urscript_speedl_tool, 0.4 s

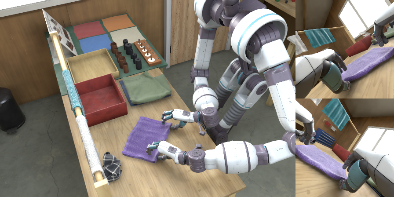R 73 1182 972, -55 82 18, -77 -58 27, 41, tips 21 27 153, 30 88 155, 6 88 154. L -5 1181 773, -52 82 25, 74 58 -36, 41, tips 21 -27 153, 30 -88 154, 6 -88 155. Base. Camera 1221, -3 71 71, 100 4 0

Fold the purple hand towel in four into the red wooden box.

speedl(in_tool([0.000, -0.003, -0.002, 0.00, 0.00, 0.00]), a=5) # right
rq_move(169) # right
set_thumb([0.000, 0.000, 0.000]) # right
set_index([0.000, 0.000, 0.000]) # right
set_middle([0.000, 0.000, 0.000]) # right
speedl(in_tool([0.001, 0.002, -0.002, 0.00, 0.00, 0.00]), a=5) # left
rq_move(167) # left
set_thumb([0.000, 0.000, 0.000]) # left
set_index([0.000, 0.000, 0.000]) # left
set_middle([0.000, 0.000, 0.000]) # left
set_base([0.000, 0.000, 0.000])
